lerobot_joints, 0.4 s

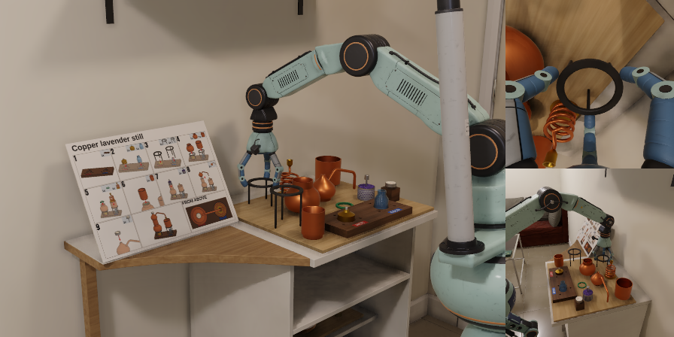R joints -10 46 64 -1 61 7, 607 112 79, 0 1 -100, 100 7 0, 88, tips 0 -53 147, 45 26 147, -44 26 147. Torso joints 256. Base. Camera -761 1359 640, 72 -64 -27, -66 -75 0
{"j1.pos": -10.1, "j2.pos": 46.0, "j3.pos": 64.3, "j4.pos": -1.3, "j5.pos": 61.2, "j6.pos": 6.8, "grip.pos": 62, "thumb_x.pos": 0.0, "thumb_y.pos": -53.0, "thumb_z.pos": 146.6, "index_x.pos": 44.8, "index_y.pos": 25.7, "index_z.pos": 146.7, "middle_x.pos": -44.5, "middle_y.pos": 25.5, "middle_z.pos": 146.6, "t1.pos": 256.5, "forward.pos": 0.0, "left.pos": 0.0, "turn_left.pos": 0.0}

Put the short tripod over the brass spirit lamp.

{"j1.pos": -10.1, "j2.pos": 46.0, "j3.pos": 64.3, "j4.pos": -1.3, "j5.pos": 61.2, "j6.pos": 6.8, "grip.pos": 48, "thumb_x.pos": 0.0, "thumb_y.pos": -42.0, "thumb_z.pos": 145.7, "index_x.pos": 32.2, "index_y.pos": 18.8, "index_z.pos": 144.8, "middle_x.pos": -31.1, "middle_y.pos": 18.1, "middle_z.pos": 145.4, "t1.pos": 256.5, "forward.pos": 0.0, "left.pos": -0.1, "turn_left.pos": 0.0}
